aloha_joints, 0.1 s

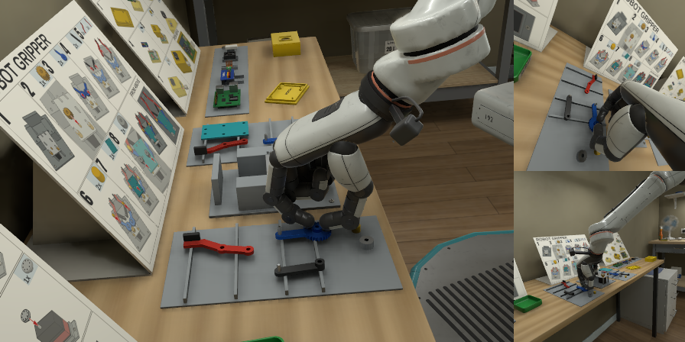R joints -25 25 104 -65 56 87, 655 149 816, 0 -2 -100, 74 -67 1, 0, tips 24 50 155, 27 77 157, 9 62 95, -14 58 84, -30 58 76. Torso joints 411. Camera 914 695 1255, -28 -82 -50, -93 36 -9
[-0.441, 0.444, 1.808, -1.138, 0.971, 1.514, 0.00, 0.024, 0.050, 0.155, 0.027, 0.077, 0.157, 0.009, 0.062, 0.095, -0.014, 0.058, 0.084, -0.030, 0.058, 0.076, 0.411]

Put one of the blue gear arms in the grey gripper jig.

[-0.435, 0.425, 1.817, -1.133, 0.964, 1.489, 0.00, 0.025, 0.059, 0.151, 0.027, 0.070, 0.153, 0.009, 0.063, 0.091, -0.015, 0.059, 0.081, -0.030, 0.059, 0.073, 0.411]
